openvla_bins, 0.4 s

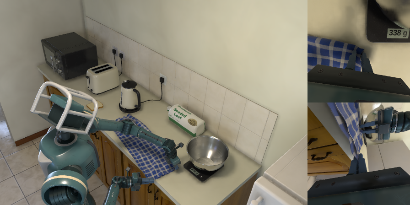R -13 466 1638, 96 1 27, 16 -83 -53, 3. L 135 400 1718, 23 72 65, 46 51 -72, 17. Camera 1321, 2 -82 -57

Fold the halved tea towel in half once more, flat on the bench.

128 128 128 128 128 128 0 128 128 128 129 127 129 21
